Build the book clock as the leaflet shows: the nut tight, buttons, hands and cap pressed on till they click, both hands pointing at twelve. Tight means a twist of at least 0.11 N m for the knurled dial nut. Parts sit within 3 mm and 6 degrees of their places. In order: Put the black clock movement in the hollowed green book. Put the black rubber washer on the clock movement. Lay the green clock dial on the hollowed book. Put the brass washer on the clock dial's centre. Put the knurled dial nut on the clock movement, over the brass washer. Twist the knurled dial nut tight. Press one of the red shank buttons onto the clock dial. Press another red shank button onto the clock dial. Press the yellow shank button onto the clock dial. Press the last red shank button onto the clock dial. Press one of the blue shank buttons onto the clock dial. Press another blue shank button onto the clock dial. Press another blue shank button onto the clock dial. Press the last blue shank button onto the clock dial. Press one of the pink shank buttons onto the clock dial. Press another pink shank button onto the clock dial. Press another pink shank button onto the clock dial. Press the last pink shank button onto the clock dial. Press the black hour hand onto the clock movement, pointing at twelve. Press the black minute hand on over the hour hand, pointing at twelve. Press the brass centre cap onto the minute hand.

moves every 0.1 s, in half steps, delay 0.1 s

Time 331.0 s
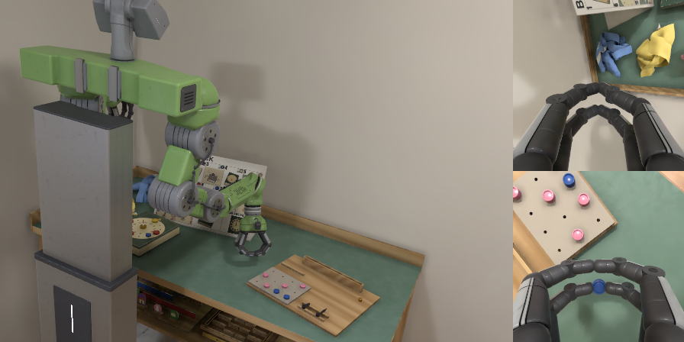C522 R515743645510594466404500471000t518489626i518502625m482515630r482485630e475673597 L381660751524585546446551433000t519504646i518495645m482495646r482504646e375651660

R418490570501466502500r500517491
R416492566501466502500m500483490r500517490
R414494563501468502500i500497498
R413494561501468502500r500518490
R411494558501466502500m500482490
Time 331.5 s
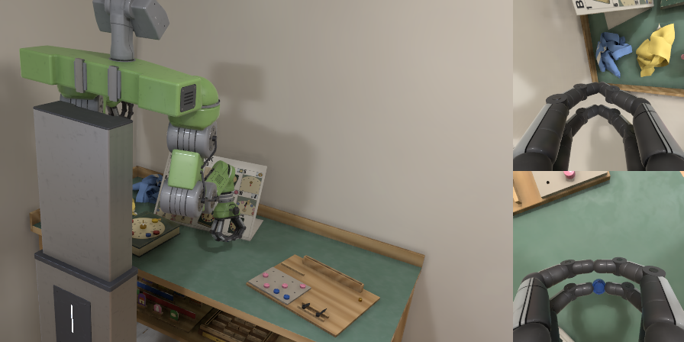C522 R495741662519594470416500446000t518489626i518502624m482515630r482485630e471671605 L381660751524585546446551433000t519504646i518495645m482495646r482504646e375651660

R407494555501466502500t500502500
R405494552501468502500
R405496547502468503500t500502499
R404498543502468503500m500483490
R402498539501468502500r500517490
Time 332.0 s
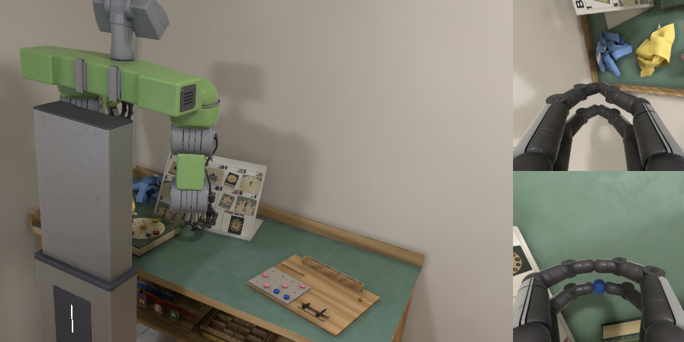C522 R468740678527594478439500421000t518489626i518502624m482515630r482485630e460669617 L381660751524585546446551433000t519504646i518495645m482495646r482504646e375651660

R401498538501468502500
R400500536501470502500
R408502529501472502500
R418504523501474502500
R435510515501480502500
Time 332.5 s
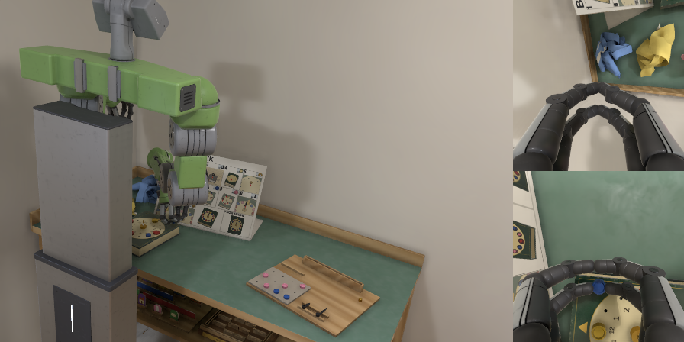C522 R444740687532593485460499408000t518489626i518502624m482515630r482485630e450666625 L381660751524585547446551433000t519504646i518495645m482495646r482504646e375651660

R454510509503486501500
R476506503
R495502499502498503500t500501499
hold
hold
